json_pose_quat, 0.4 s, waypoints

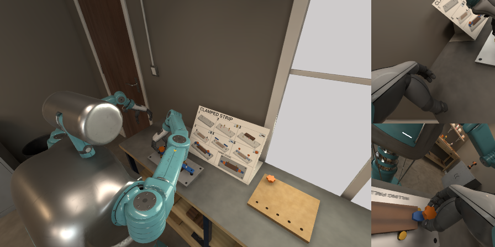R 471 124 76, 0 0 -100, -76 65 0, 34, tips 15 19 125, 25 68 126, 7 69 126. L 567 355 150, -1 0 -100, -90 44 1, 69, tips 15 -5 125, 24 -88 126, 7 -88 126. Base. Camera -19 -474 760, 64 52 -56, 58 -81 -7
{"right": {"position": [0.471, 0.124, 0.076], "rotation": [0.001, 0.420, -0.907, -0.002], "gripper": 0.034, "thumb": [0.015, 0.019, 0.125], "index": [0.025, 0.068, 0.126], "middle": [0.007, 0.069, 0.126]}, "left": {"position": [0.567, 0.355, 0.150], "rotation": [0.002, 0.528, -0.849, -0.002], "gripper": 0.069, "thumb": [0.015, -0.005, 0.125], "index": [0.024, -0.088, 0.126], "middle": [0.007, -0.088, 0.126]}, "base": [0.000, 0.000, 0.000]}

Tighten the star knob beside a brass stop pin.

{"right": {"position": [0.472, 0.123, 0.076], "rotation": [0.000, 0.404, -0.915, -0.001], "gripper": 0.016, "thumb": [0.017, 0.046, 0.118], "index": [0.022, 0.055, 0.122], "middle": [0.006, 0.056, 0.121]}, "left": {"gripper": 0.068, "index": [0.024, -0.089, 0.126]}}
